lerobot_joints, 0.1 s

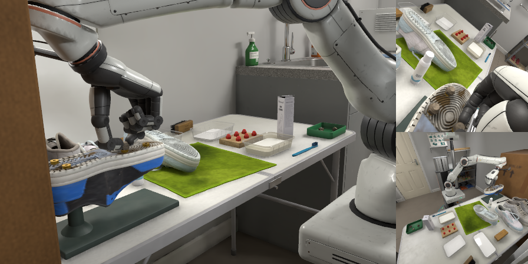R joints -57 35 65 -83 145 81, 445 404 857, 1 -4 -100, 10 -99 4, 2, tips 24 49 155, 26 82 157, 9 61 105, -14 58 94, -30 56 84. Torso joints 282. Base. Camera -164 844 1072, 66 -71 -24, -73 -68 -3
{"j1.pos": -57.4, "j2.pos": 34.5, "j3.pos": 64.8, "j4.pos": -82.6, "j5.pos": 144.6, "j6.pos": 81.3, "grip.pos": 1, "thumb_x.pos": 24.5, "thumb_y.pos": 48.5, "thumb_z.pos": 154.5, "index_x.pos": 25.7, "index_y.pos": 81.6, "index_z.pos": 157.1, "middle_x.pos": 9.3, "middle_y.pos": 61.3, "middle_z.pos": 105.2, "ring_x.pos": -13.9, "ring_y.pos": 57.6, "ring_z.pos": 93.7, "little_x.pos": -30.2, "little_y.pos": 55.7, "little_z.pos": 84.5, "t1.pos": 282.1, "forward.pos": 0.0, "left.pos": 0.0, "turn_left.pos": 0.0}

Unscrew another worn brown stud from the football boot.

{"j1.pos": -57.6, "j2.pos": 34.1, "j3.pos": 65.4, "j4.pos": -82.0, "j5.pos": 143.2, "j6.pos": 81.4, "grip.pos": 0, "thumb_x.pos": 24.5, "thumb_y.pos": 51.4, "thumb_z.pos": 153.8, "index_x.pos": 25.6, "index_y.pos": 78.8, "index_z.pos": 155.2, "middle_x.pos": 9.3, "middle_y.pos": 61.3, "middle_z.pos": 101.2, "ring_x.pos": -13.9, "ring_y.pos": 57.6, "ring_z.pos": 90.1, "little_x.pos": -30.2, "little_y.pos": 55.8, "little_z.pos": 80.9, "t1.pos": 282.1, "forward.pos": 0.0, "left.pos": 0.1, "turn_left.pos": 0.0}
